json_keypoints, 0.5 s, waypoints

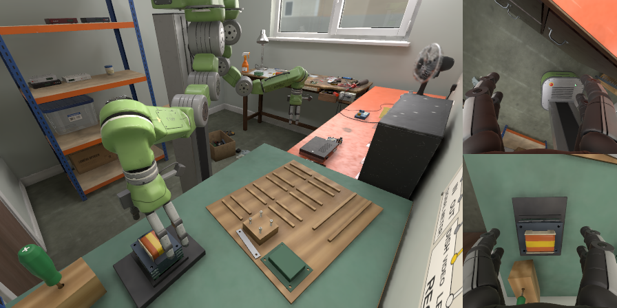R 106 -752 975, 0 -1 -100, 85 -52 0, 126, tips 19 -73 147, 18 74 147, -18 74 146, -18 -74 146. L 449 251 846, 0 0 -100, 0 -100 0, 126, tips 18 74 147, 18 -74 147, -18 -74 147, -18 74 147. Base. Camera 349 -1036 1378, -19 82 -54, 98 21 -3
{"right": {"points": [105.9, -751.1, 1094.8, 43.1, -714.2, 974.7, 168.0, -790.0, 974.9], "thumb": [18.7, -73.0, 146.8], "index": [18.4, 74.2, 146.6], "middle": [-18.4, 73.9, 146.2], "ring": [-18.4, -73.8, 146.2]}, "left": {"points": [449.5, 250.4, 965.9, 449.4, 177.6, 845.8, 449.5, 323.7, 846.1], "thumb": [18.4, 74.0, 146.6], "index": [18.4, -74.1, 146.5], "middle": [-18.4, -74.1, 146.5], "ring": [-18.4, 74.1, 146.5]}, "base": [0.0, 0.0, 0.000]}

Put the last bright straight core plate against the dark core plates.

{"right": {"points": [120.6, -746.3, 1111.5, 64.1, -710.5, 991.5, 176.1, -783.9, 991.5], "thumb": [18.7, -63.1, 146.5], "index": [18.4, 64.1, 146.8], "middle": [-18.4, 62.8, 146.4], "ring": [-18.4, -62.7, 146.3]}, "left": {"points": [449.5, 250.4, 965.9, 449.4, 177.5, 845.8, 449.5, 323.6, 846.1]}, "base": [0.1, 0.0, 0.000]}
